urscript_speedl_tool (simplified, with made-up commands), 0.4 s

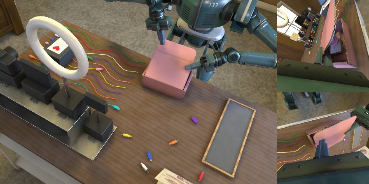R 164 817 942, 29 92 -26, 82 -38 -43, 0. L 286 881 838, -94 33 -13, 24 86 45, 6. Base. Camera 1007, 5 79 61, 100 -6 0

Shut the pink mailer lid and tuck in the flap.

right: speedl(in_tool([0.028, 0.242, 0.098, 0.00, 0.00, 0.00]), a=5)
right: rq_move(255)
left: speedl(in_tool([0.000, 0.001, 0.001, 0.01, 0.00, 0.01]), a=5)
left: rq_move(255)
set_base([0.000, 0.000, 0.000])
